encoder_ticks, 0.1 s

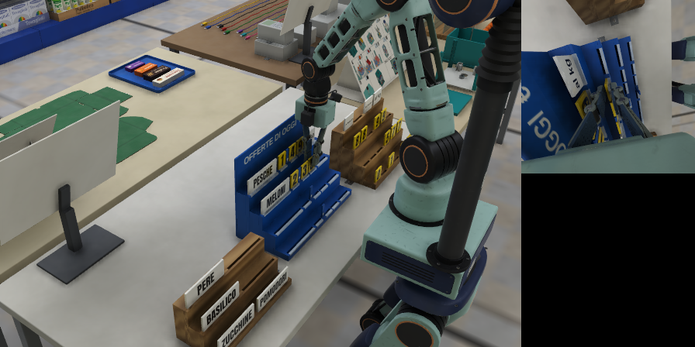R joints 23 21 4 124 -2 36 -108, 398 -137 155, 0 0 -100, -100 1 0, 14. Torso joints 400. Base. Camera -241 1077 1049, 46 -68 -57, -83 -56 1
2315,2284,2089,3453,2021,2453,823,14,400,0,0,2048

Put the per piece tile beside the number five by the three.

2315,2284,2089,3453,2021,2453,823,14,400,0,0,2048
